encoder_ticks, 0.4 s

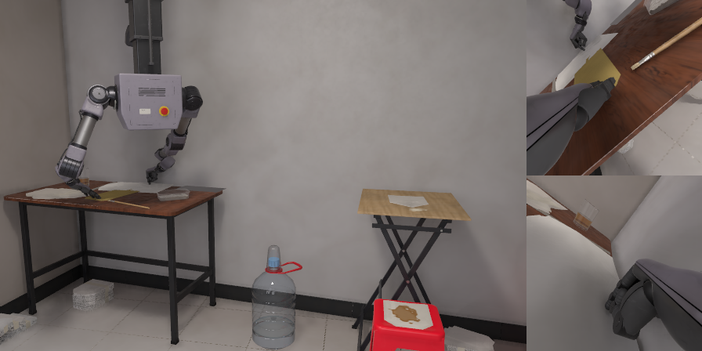R joints 41 -4 35 43 -33 -59, 698 -121 764, 26 17 -95, 80 51 31, 0, tips 21 44 80, 20 39 120, 5 44 74, -11 40 66, -27 38 60. L joints -20 24 111 48 -65 -50, 329 302 742, -1 4 -100, -62 78 4, 30, tips 56 -104 74, 30 -143 97, 5 -153 102, -20 -145 97, -44 -122 85. Torso joints 482. Base. Camera -2119 425 1279, 89 -43 -17, -44 -90 0
2510,1999,2449,2536,1667,1380,0,21,44,80,20,39,120,5,44,74,-11,40,66,-27,38,60,1824,2321,3309,2591,1312,1485,30,56,-104,74,30,-143,97,5,-153,102,-20,-145,97,-44,-122,85,482,0,0,2048

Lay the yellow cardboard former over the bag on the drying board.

2501,1998,2461,2531,1664,1385,0,21,44,81,20,40,121,5,44,74,-11,40,66,-27,38,59,1802,2343,3312,2581,1306,1497,15,56,-104,74,30,-143,97,5,-134,119,-20,-145,97,-44,-122,85,482,0,0,2048
